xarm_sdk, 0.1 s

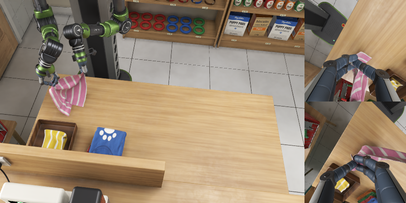R 504 -44 172, 0 0 -100, -70 71 0, 0, tips 0 -5 142, 12 7 144, -12 7 144. L 390 100 174, 0 0 -100, 84 54 0, 0, tips 0 2 141, 12 -3 144, -12 -5 144. Base. Camera 1303 588 1356, -55 -6 -83, -17 99 4
right.set_servo_cartesian([504.0, -44.0, 172.2, 179.9, -0.2, -135.4])
right.set_gripper_position(0)
right.move_thumb(0.0, -5.2, 141.8)
right.move_index(11.5, 6.9, 144.4)
right.move_middle(-11.5, 6.7, 144.3)
left.set_servo_cartesian([390.2, 100.5, 173.6, -179.9, 0.1, 122.5])
left.set_gripper_position(0)
left.move_thumb(0.0, 2.4, 141.0)
left.move_index(11.5, -2.8, 143.5)
left.move_middle(-11.5, -5.4, 144.4)
base.move(0.0, 0.0, 0.0)

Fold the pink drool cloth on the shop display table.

right.set_servo_cartesian([506.0, -42.8, 177.2, 179.9, -0.2, -135.9])
right.move_thumb(0.0, 6.4, 135.9)
right.move_index(11.5, -3.8, 139.4)
right.move_middle(-11.5, -4.5, 139.3)
left.set_servo_cartesian([390.0, 101.0, 177.7, -179.8, 0.0, 123.7])
left.move_thumb(0.0, -7.9, 135.7)
left.move_index(11.5, 5.9, 139.3)
left.move_middle(-11.5, 5.5, 139.4)
base.move(0.0, -0.2, 0.0)
